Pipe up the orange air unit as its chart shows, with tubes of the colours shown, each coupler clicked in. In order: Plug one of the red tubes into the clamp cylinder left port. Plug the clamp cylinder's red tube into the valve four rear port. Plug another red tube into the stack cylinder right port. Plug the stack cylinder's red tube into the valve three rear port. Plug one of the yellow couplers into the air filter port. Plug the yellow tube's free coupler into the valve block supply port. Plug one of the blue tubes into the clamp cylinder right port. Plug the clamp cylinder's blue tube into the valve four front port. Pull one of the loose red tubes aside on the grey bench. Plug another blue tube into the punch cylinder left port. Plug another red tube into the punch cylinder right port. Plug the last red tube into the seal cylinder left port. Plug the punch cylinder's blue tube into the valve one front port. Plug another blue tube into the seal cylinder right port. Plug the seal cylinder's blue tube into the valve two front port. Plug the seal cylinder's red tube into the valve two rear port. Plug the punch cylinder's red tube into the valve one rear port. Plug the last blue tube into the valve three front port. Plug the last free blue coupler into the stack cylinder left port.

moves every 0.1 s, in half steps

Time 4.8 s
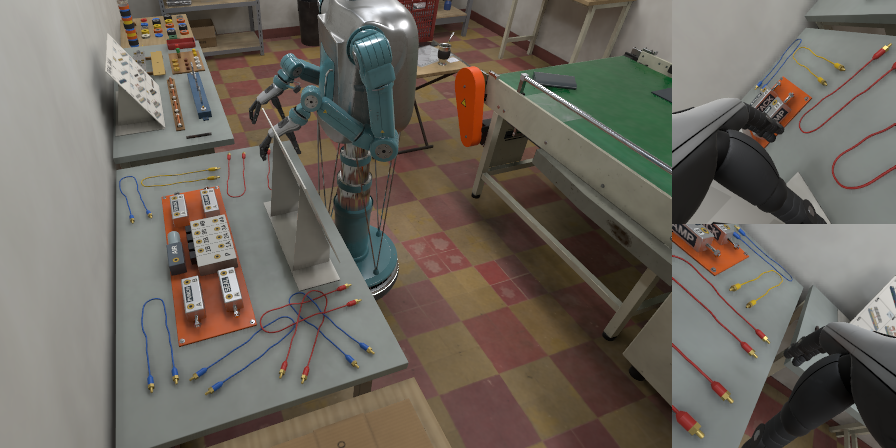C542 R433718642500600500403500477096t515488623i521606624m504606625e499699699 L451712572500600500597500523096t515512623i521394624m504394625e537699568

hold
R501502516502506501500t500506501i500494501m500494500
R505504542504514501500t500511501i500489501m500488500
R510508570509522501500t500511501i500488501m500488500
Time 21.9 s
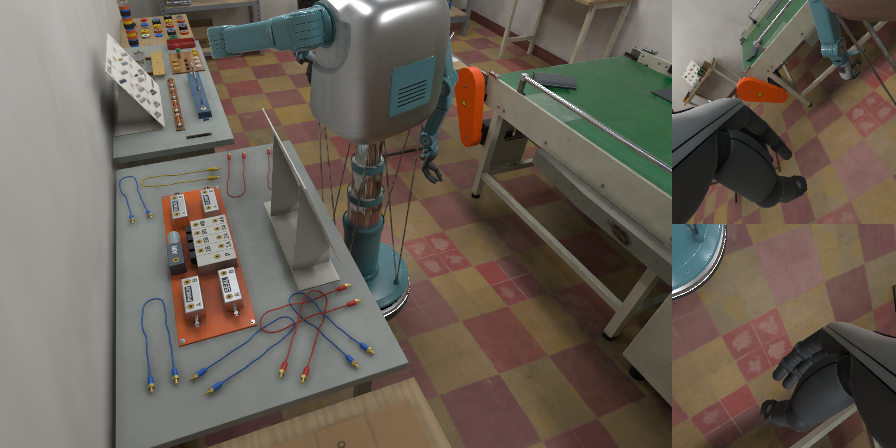C542 R613800657559570460464567564025t515527624i521567625m504567626e596680645 L480691664495599512411501454013t515473624i515434625m506457574e410630600

L503530461530516511500
L495546453531518509500
L479560444531518507500
L464568439531518507500
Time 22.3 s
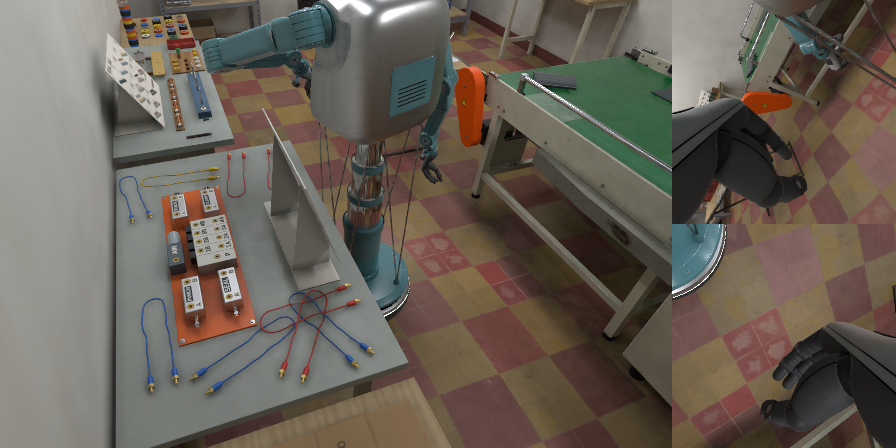C542 R613800657559570460464567564025t515527624i521567625m504567626e596680645 L477702655492594535406504466013t515473624i515434625m506457574e408636588

L448572437529516507500
L439570438528514504500
L432568441526514503500
L429564444524514503500
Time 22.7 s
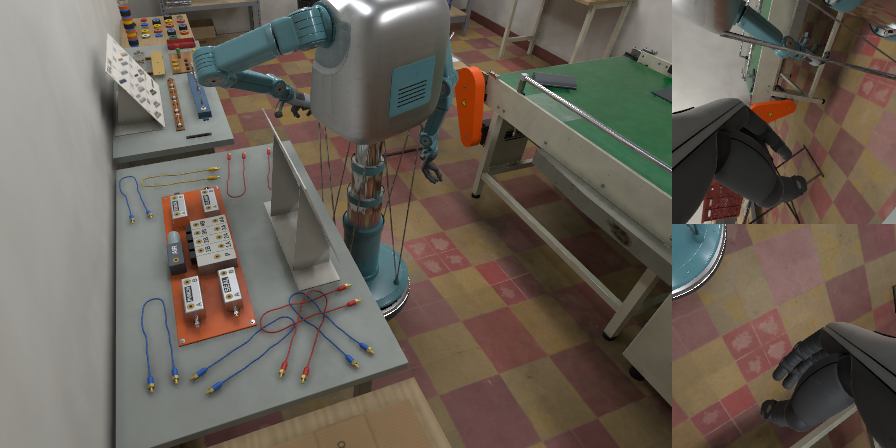C542 R613800657559570460464567564025t515527624i521567625m504567626e596680645 L464716643494584553403507478013t515473624i515434625m506457574e405637569

L425564449525512501500
L424566453525512501500
L429572456525512501500e506514495
L438574461521512500500e515540484
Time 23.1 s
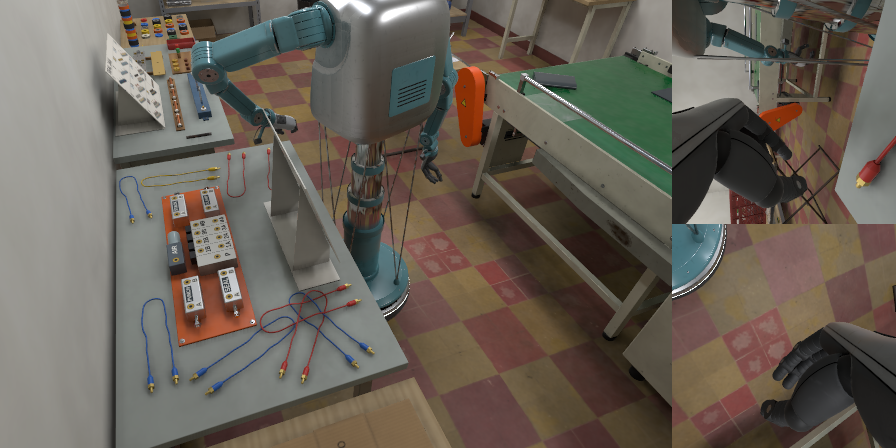C542 R613800657559570460464567564025t515527624i521567625m504567626e596680645 L449730634499573568401510488013t515473624i515434625m506457574e404634568

L458566471513508500500e518546487
L477550487
L492528498502500501500
hold
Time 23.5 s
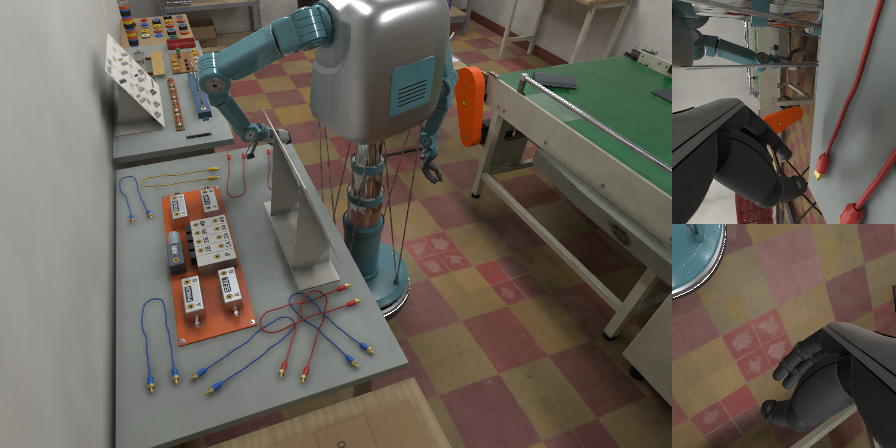C542 R613800657559570460464567564025t515527624i521567625m504567626e596680645 L445738631501570571401510491013t515473624i515434625m506457574e407642567

hold
hold
hold
L499516504500498500500
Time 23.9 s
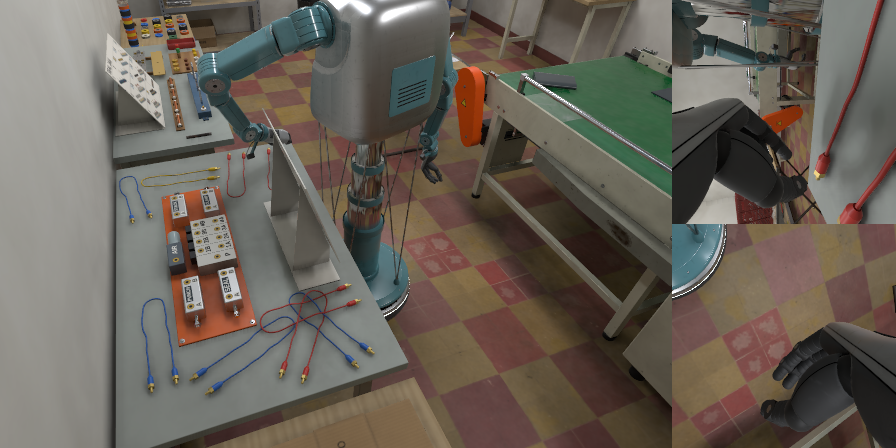C542 R613800657559570460464567564025t515527624i521567625m504567626e596680645 L445739631501570571401510491013t515473624i515434625m506457574e407642567

L500530508
L501536511500498500500
L500534513
L500528508
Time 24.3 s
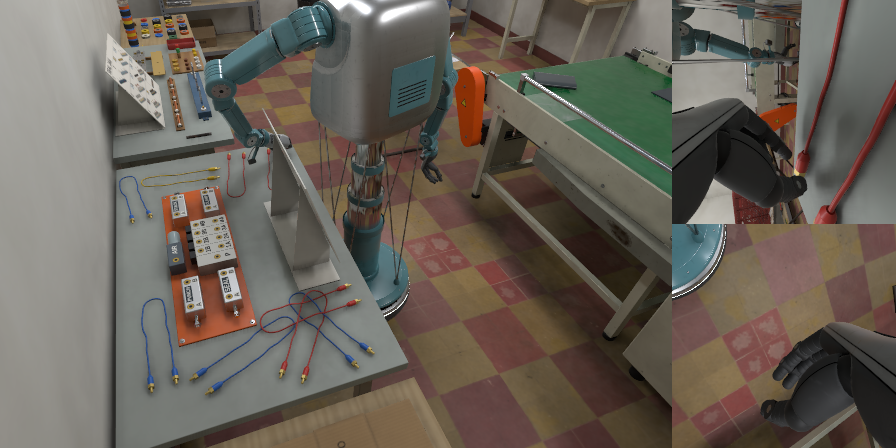C542 R613800657559570460464567564025t515527624i521567625m504567626e596680645 L445746633500570571401510490013t515473624i515434625m506457574e410647570

L501518502
L500512500
L501510498
hold
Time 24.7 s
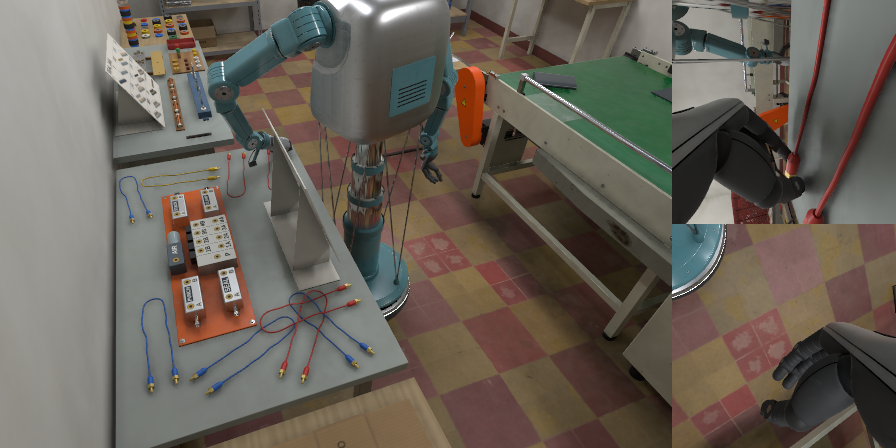C542 R613800657559570460464567564025t515527624i521567625m504567626e596680645 L445748633500570571401510490012t512473624i515434625m506457574e412650571

Lt503501501
L499504502t504501501
Lt505501501
hold
Lt504496500i500504500
Lt503495500
Li500505500
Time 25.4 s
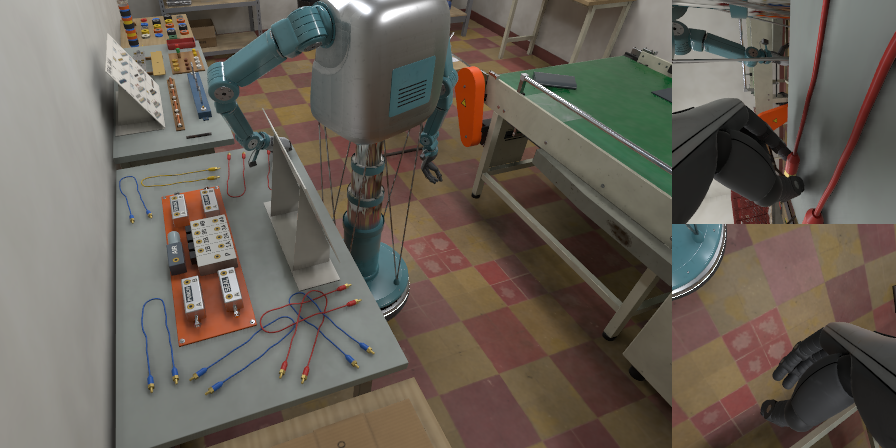C542 R613800657559570460464567564025t515527624i521567625m504567626e596680645 L445748633499570571401510489009t512471624i515436625m506457574e412650571

Lt503496500i500505500
L502504501t503496500i500505500
Lt504495500i501505500
Lt504495500i501505500
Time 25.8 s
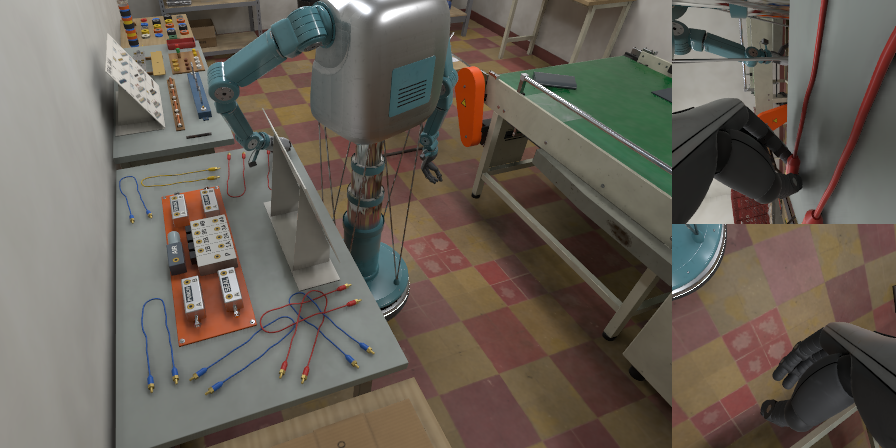C542 R613800657559570460464567564025t515527624i521567625m504567626e596680645 L445748633499570571401510489004t511468624i516441626m506457574e412650571

Lt504499500i501503500
Lt504494498i501507497m500500499
Lt504488496i502512495m500500497
Lt505483495i503515494
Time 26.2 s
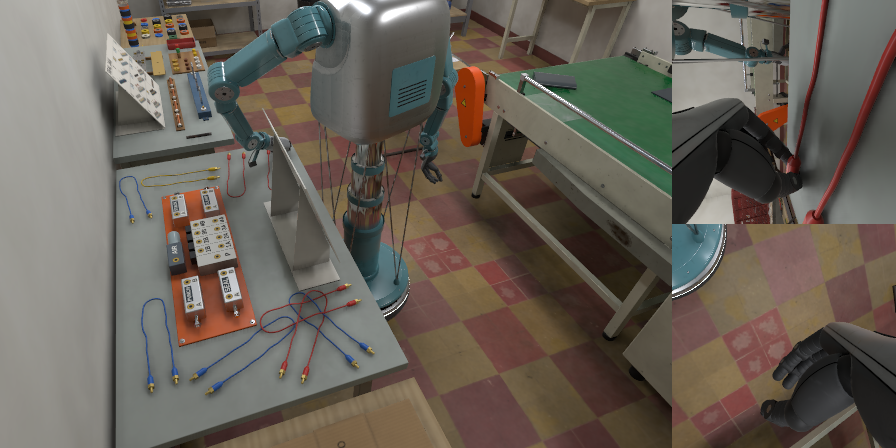C542 R613800657559570460464567564025t515527624i521567625m504567626e596680645 L445748633500570571401510490002t512467624i516443625m506456573e412650572

Lm500500497
Lt504484495m500500497
Lm500500497
Lm500500497
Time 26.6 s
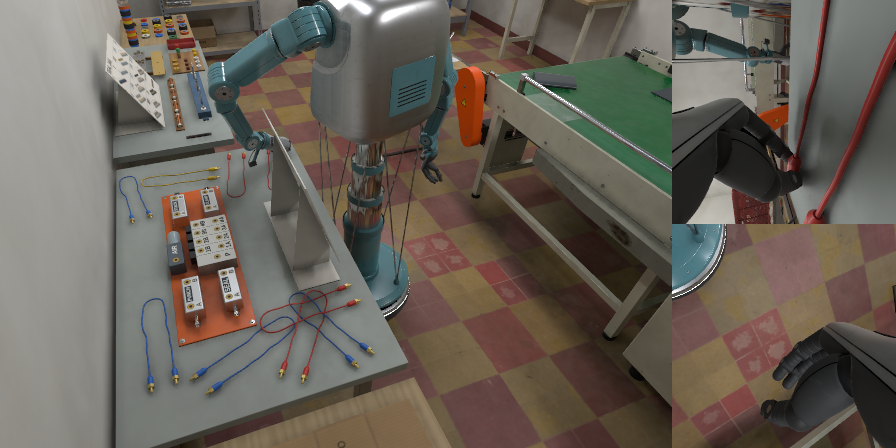C542 R613800657559570460464567564025t515527624i521567625m504567626e596680645 L445748634500570572401511490001t513466624i517443625m506456569e412650572

hold
Lm500500497
hold
L501502498m500500497
L501496498
L501482498m500499498
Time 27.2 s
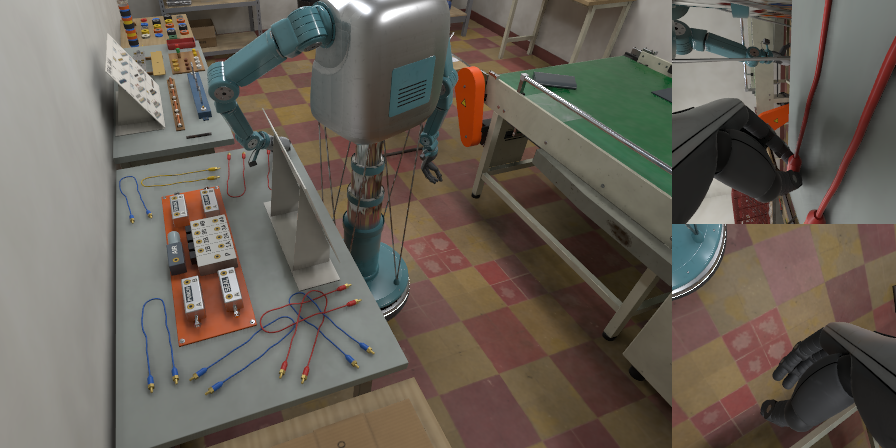C542 R613800657559570460464567564025t515527624i521567625m504567626e596680645 L445748633500570571401510489001t513466624i518443625m506456565e411650571

L500466500t503488496i500512495m500499498
L500452500t503492498i500508497
L500444500t503494499i500506498
L500448500
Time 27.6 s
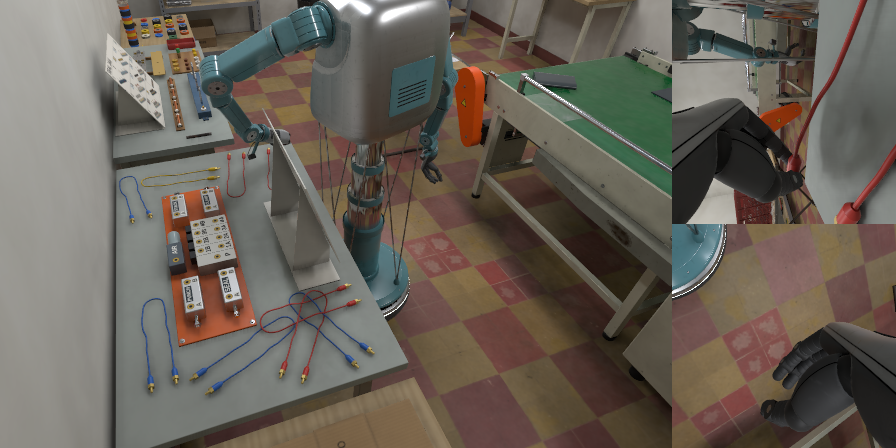C542 R613800657559570460464567564025t515527624i521567625m504567626e596680645 L445739633499570571401510489003t513467624i516443625m506455563e407643568

L500460500t502493498m500500501
L500474500
hold
hold
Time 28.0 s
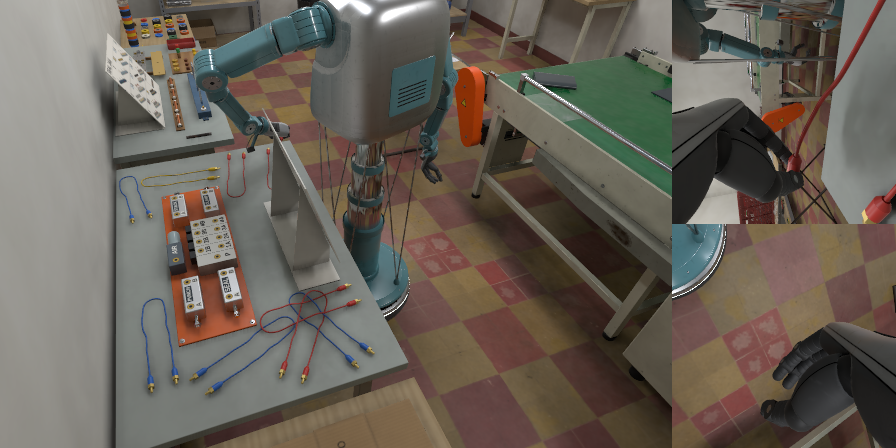C542 R613800657559570460464567564025t515527624i521567625m504567626e596680645 L445733633500570571401510489003t514467624i516443625m506455564e405638565

hold
L498484493496492499500e495486490
L492468483490482499500
L480464463486474498500
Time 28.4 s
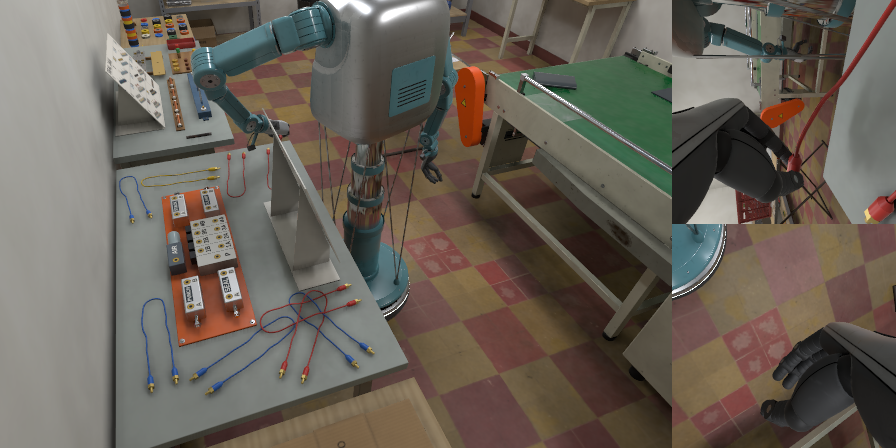C542 R613800657559570460464567564025t515527624i521567625m504567626e596680645 L444730632496573569402510483003t514467624i516443625m506455564e404635562

L470470445484470497500t500493498
L469480443483468495500
L473486450483466493500
L472492454483466493500
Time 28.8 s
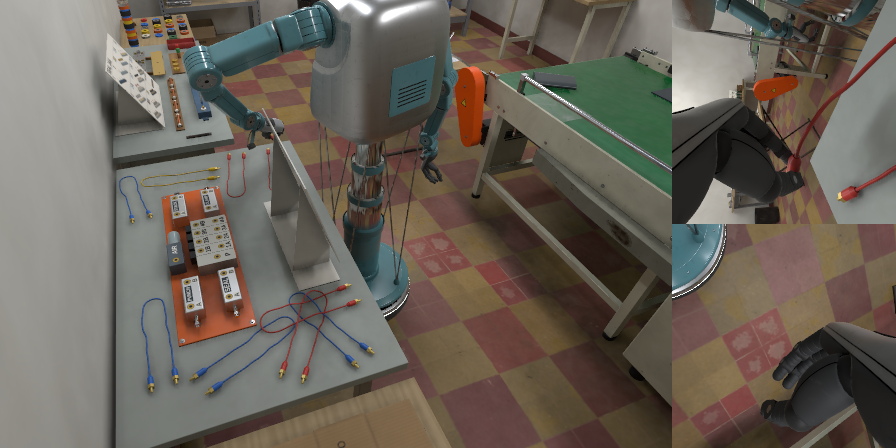C542 R613800657559570460464567564025t515527624i521567625m504567626e596680645 L438725620484581557409510460003t513467624i516443625m506455564e405629547

L470494452483466493500
L468496447486466492500
L466496444486466490500
L465496442486466490500
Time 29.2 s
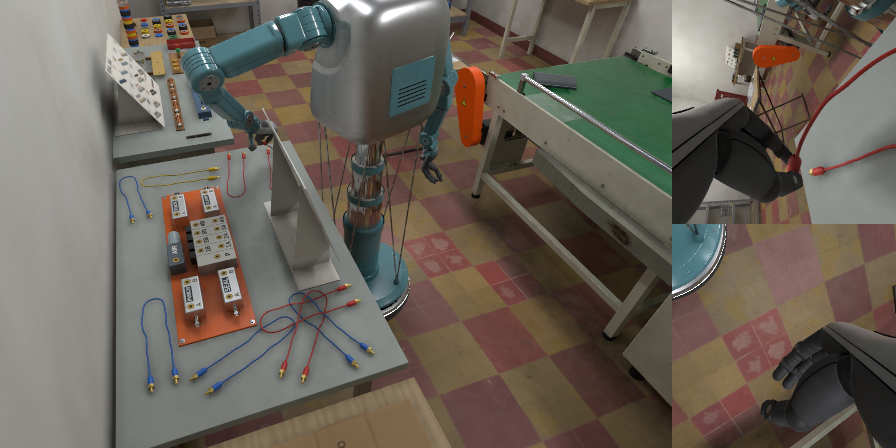C542 R613800657559570460464567564025t515527624i521567625m504567626e596680645 L431724609477588542422509438003t513467624i516443625m506455564e409625535

L465498442484466489500
L464500439487466488500
L462500439489466486500
L460502436489466486500
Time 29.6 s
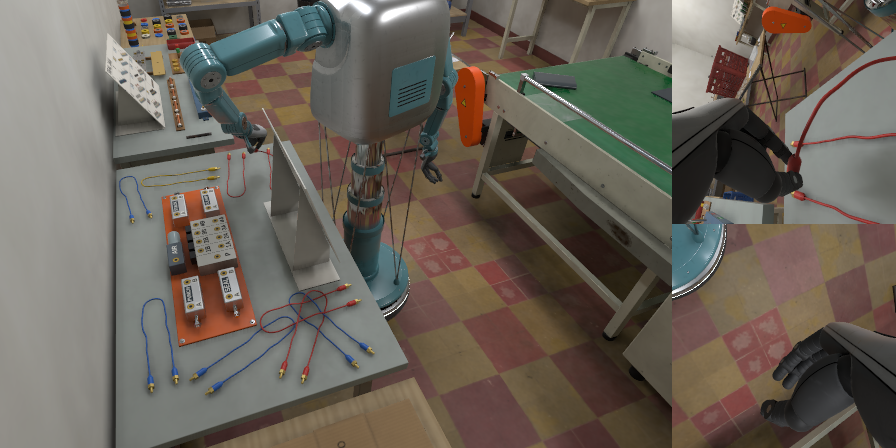C542 R613800657559570460464567564025t515527624i521567625m504567626e596680645 L423724596476593528441508420003t513467624i516443625m506455564e412620528

L460502436489466486500
L461502434490468485500
L460500436490468483500
L460502438492466483500
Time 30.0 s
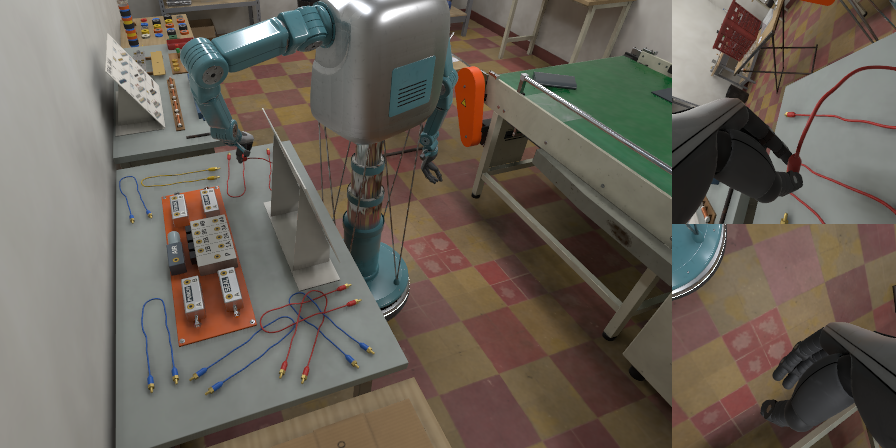C542 R613800657559570460464567564025t515527624i521567625m504567626e596680645 L415725582482597515462508408003t513467624i516443625m506455564e414615523

L460502438492466483500
L462502437494466484500
L464500439495466482500
L465500442497466482500
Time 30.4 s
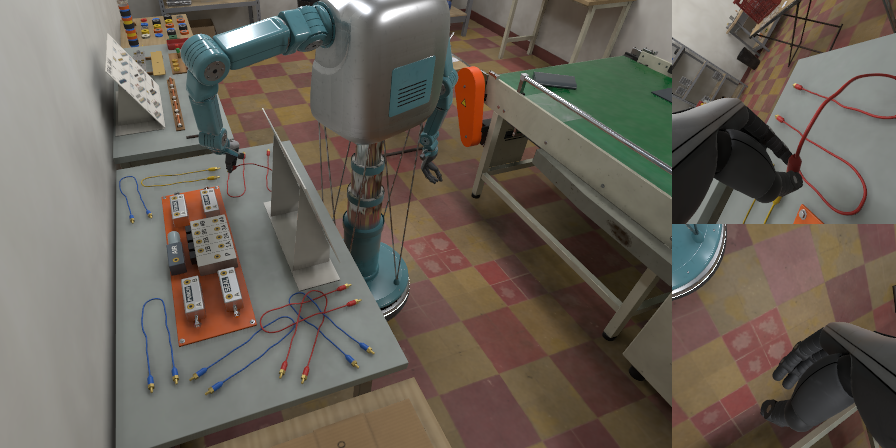C542 R613800657559570460464567564025t515527624i521567625m504567626e596680645 L407725568491599508487507401003t513467624i516443625m506455564e416612520

L466500446499466483500
L468500447499466483500
L470500447499466483500
L471500450501466482500
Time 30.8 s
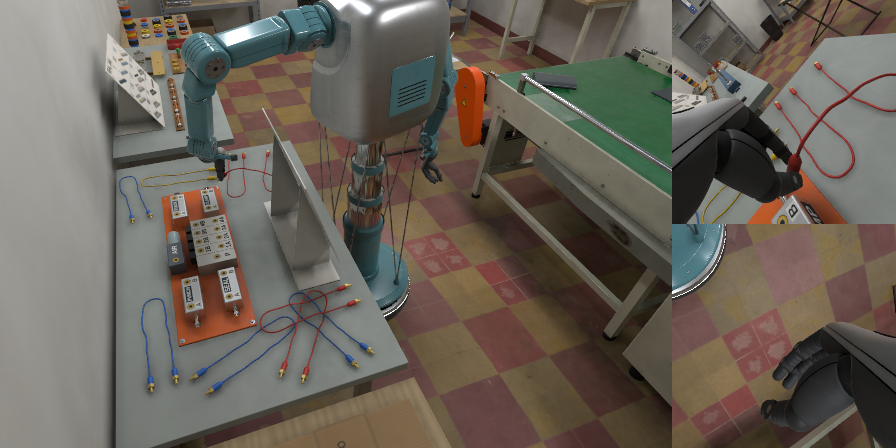C542 R613800657559570460464567564025t515527624i521567625m504567626e596680645 L401725557502600506513506401003t513467624i516443625m506455564e417611519

L472498452503466482500
L474498455503466482500
L477498458505466483500
L480498461505466483500
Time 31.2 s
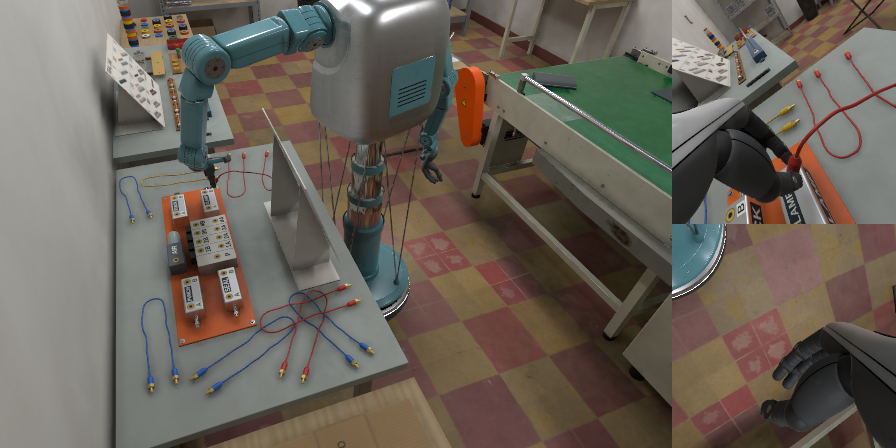C542 R613800657559570460464567564025t515527624i521567625m504567626e596680645 L396724548514598511538505408003t513467624i516443625m506455564e416612520

L481498465506466485500t500493498
L482498468506466485500
L484496468509466484500
L488496471511466484500
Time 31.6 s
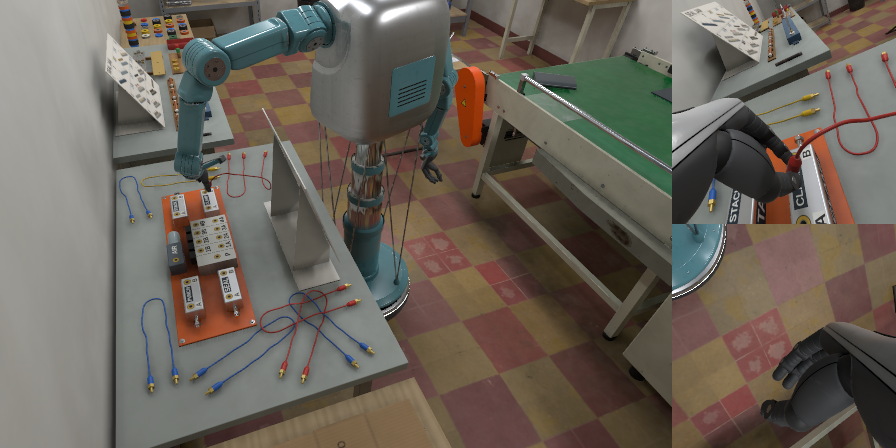C542 R613800657559570460464567564025t515527624i521567625m504567626e596680645 L392724541521595521560504420002t511467624i516443625m506455564e416614520

L489496474510466486500
L490496476512466489500
L492496477512466489500
L495498480514468487500
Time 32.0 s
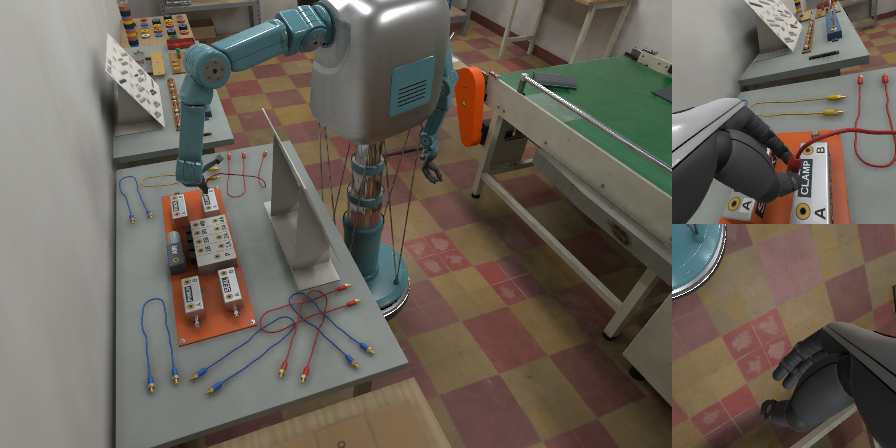C542 R613800657559570460464567564025t515527624i521567625m504567626e596680645 L391723536523591534578504438002t511467624i516443625m506455564e416616521

L497498482514468489500
L496498484515466490500
L498498487515466490500
L500498487517466492500
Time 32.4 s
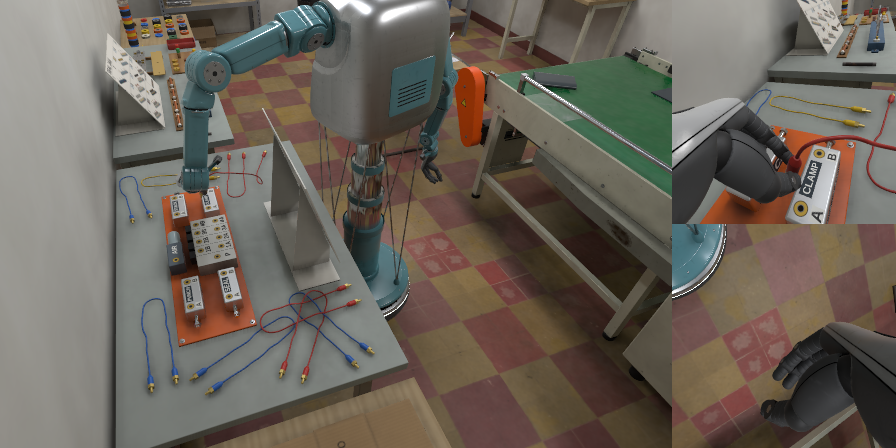C542 R613800657559570460464567564025t515527624i521567625m504567626e596680645 L390722533520584549591502458002t511467624i516443625m506455564e416620522

L501500490516466494500
L503502490516466494500
L502502492518466495500
L504502493518466497500
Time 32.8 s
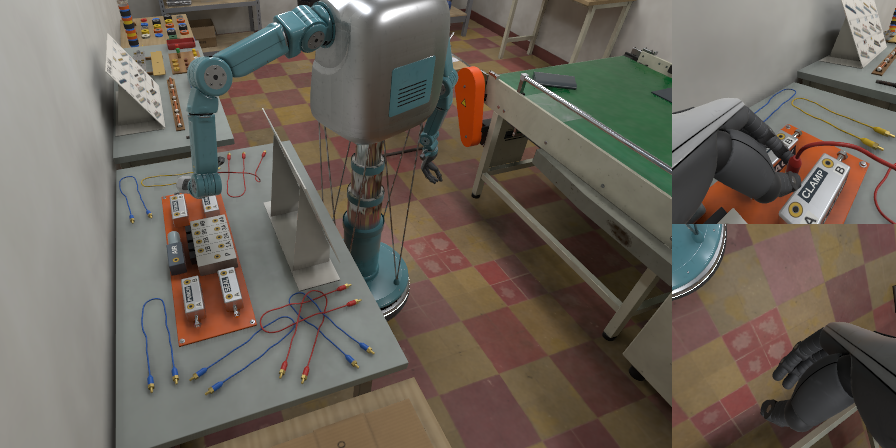C542 R613800657559570460464567564025t515527624i521567625m504567626e596680645 L390722532510577564598502482002t511467624i516443625m506455564e416624522

L502506492517468499500
L502516492513474498500
L502524492511482499500
L501518496504490499500t503493498
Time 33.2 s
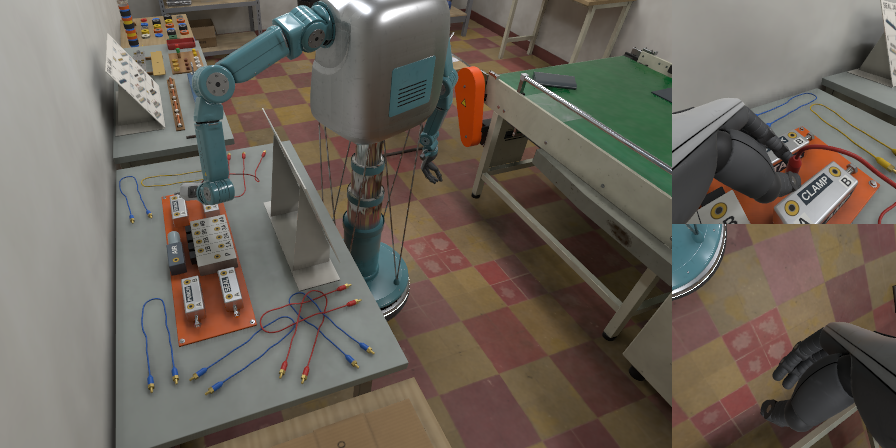C542 R613800657559570460464567564025t515527624i521567625m504567626e596680645 L390724530498570572600501502002t511467624i516443625m506455564e417630523

L501508498502496501500
hold
hold
hold
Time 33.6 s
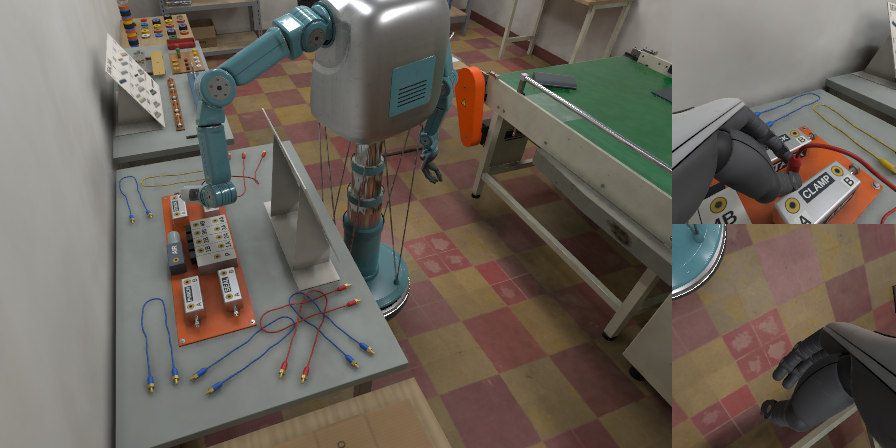C542 R613800657559570460464567564025t515527624i521567625m504567626e596680645 L390725530496569572600502503002t512467624i516443625m506455564e418632524

hold
L506510502502500494500t502491498i501508497
L512522501503500488500m500500499
L514526502504500487500
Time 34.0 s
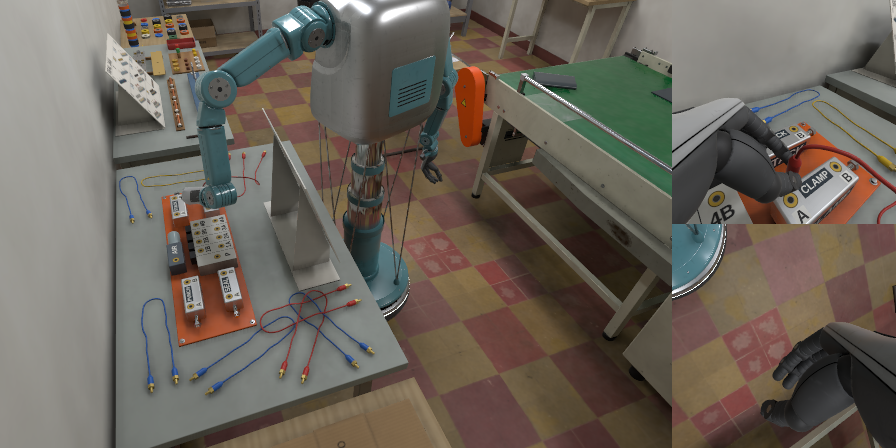C542 R613800657559570460464567564025t515527624i521567625m504567626e596680645 L391727531499568573600498503002t512467624i516443625m506455563e418633524

L512522501503500490500
L508514500502500494500
hold
hold
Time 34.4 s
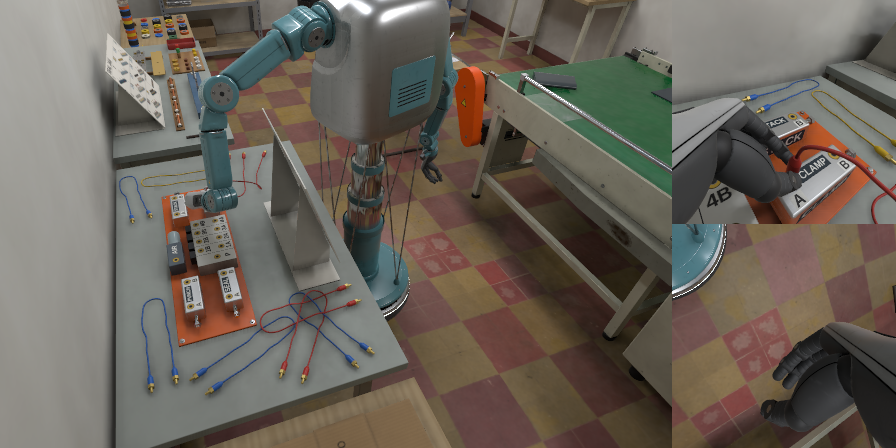C542 R613800657559570460464567564025t515527624i521567625m504567626e596680645 L393730531502567574600493503002t512467624i516443625m506455563e419636525

hold
hold
hold
L500500500497500497500
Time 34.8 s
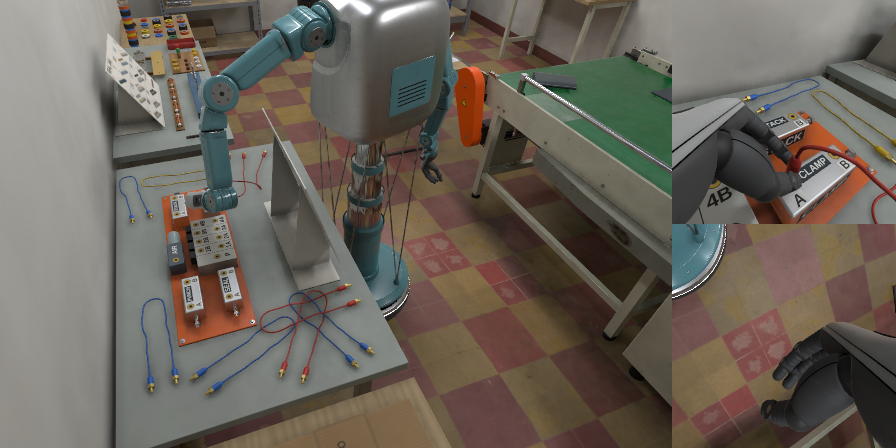C542 R613800657559570460464567564025t515527624i521567625m504567626e596680645 L393730531502567574600493503002t512467624i516443625m506455563e419636525

L500502500495500494500
L500504500
L500508500
L500510500
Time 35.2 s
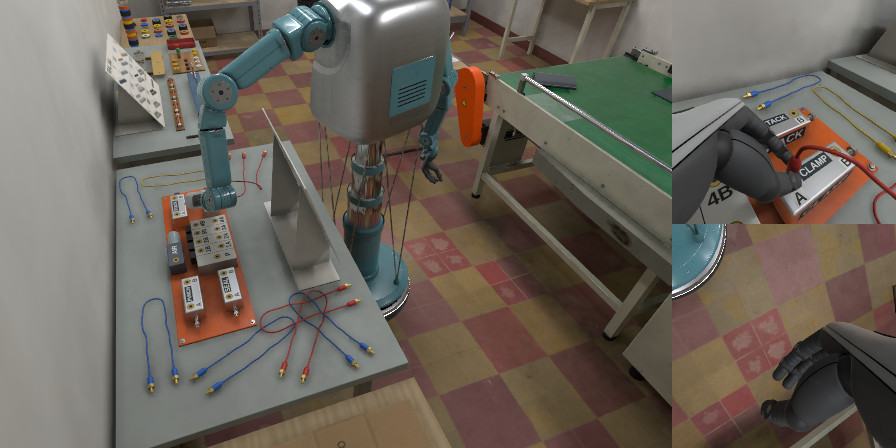C542 R613800657559570460464567564025t515527624i521567625m504567626e596680645 L393731531504568573599490503002t512467624i516443625m506455563e419635525

L502510501
L502508501
L502508501
L502508501t503489497i501509497
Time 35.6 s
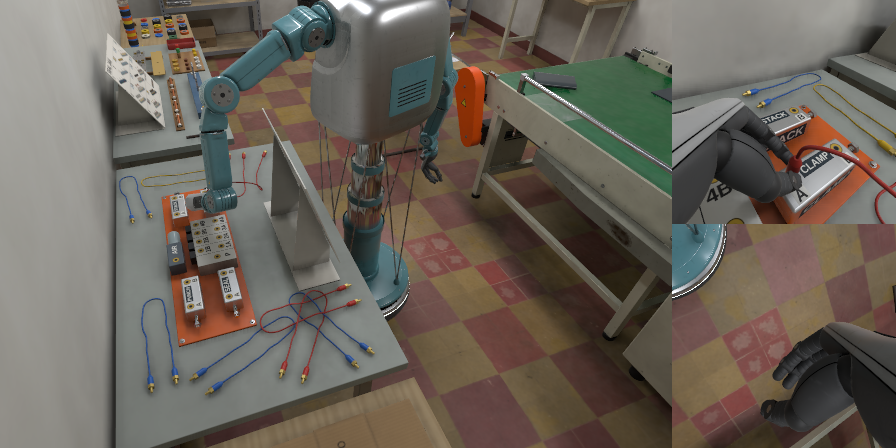C542 R613800657559570460464567564025t515527624i521567625m504567626e596680645 L393733531504568573600491503002t512467624i516443625m506455563e419637525

L502510501t503487496i502511496
Lt503485495i502513495
Lt502483494i502515494
Lt503481494i503517494
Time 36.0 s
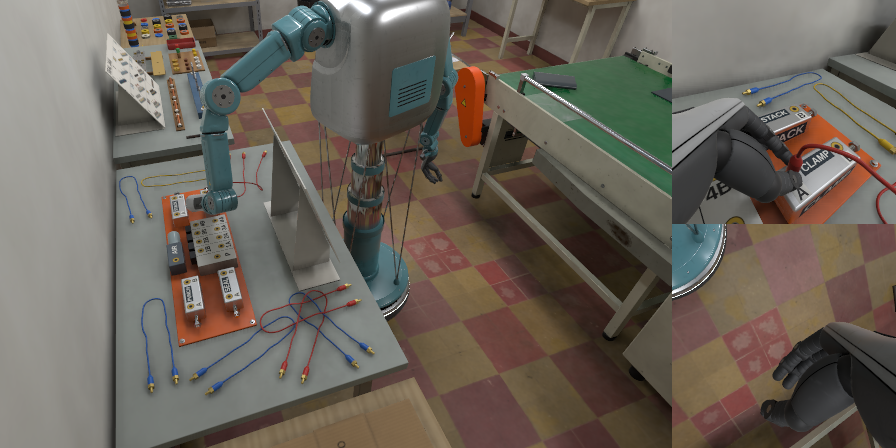C542 R613800657559570460464567564025t515527624i521567625m504567626e596680645 L393734531504568573600491503002t513466624i516444625m506455563e420638525

Lt503480493i503519493
Li503519492
hold
hold
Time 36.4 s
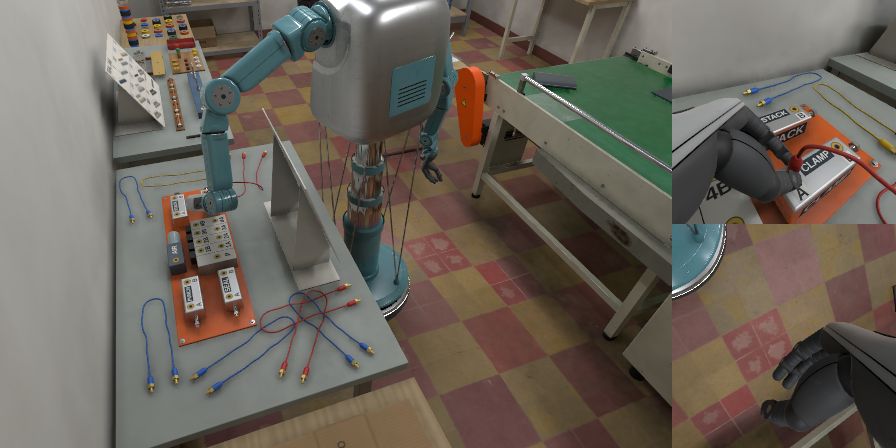C542 R613800657559570460464567564025t515527624i521567625m504567626e596680645 L393734531504568573600491504001t512466624i516444625m506455563e420638525

hold
hold
hold
hold
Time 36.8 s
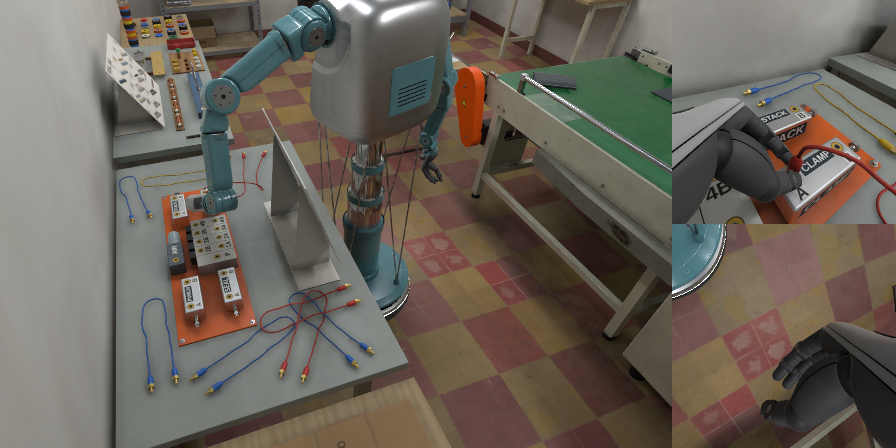C542 R613800657559570460464567564025t515527624i521567625m504567626e596680645 L393734531504568573600491504001t512466624i516444625m506455563e420638525

hold
L502506501t504475490i504522490
L502510501t506465483i506531482
L502512501t506464482i507533481
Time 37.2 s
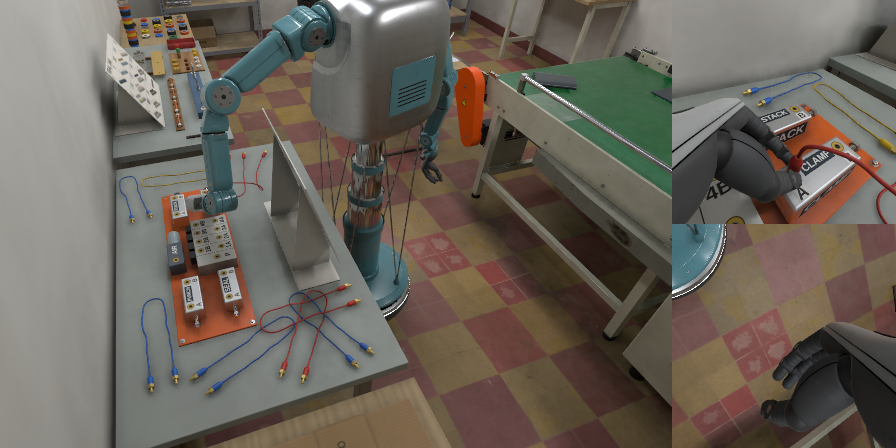C542 R613800657559570460464567564025t515527624i521567625m504567626e596680645 L393734531504568573600491503001t512466624i516444625m506455563e420639525

L502514501t506463481i507534480
L502516501
L501516502
L503516505
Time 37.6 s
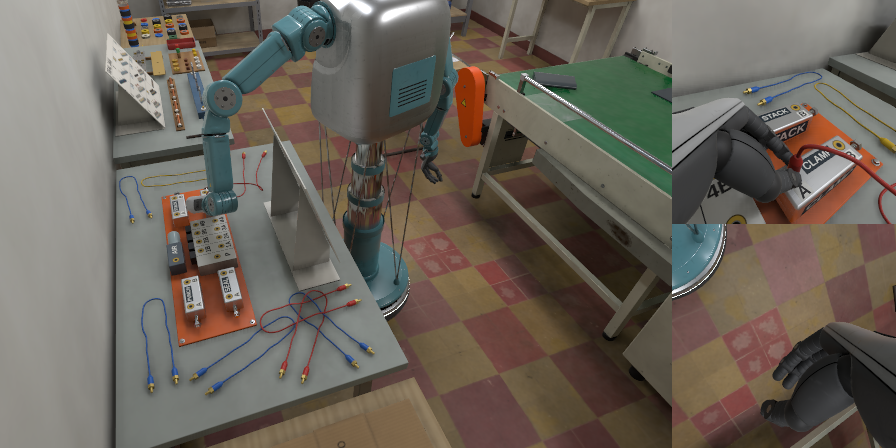C542 R613800657559570460464567564025t515527624i521567625m504567626e596680645 L393735530504568573600491503000t512465624i517445625m506455563e420640526

hold
L505508504
L506508502
hold
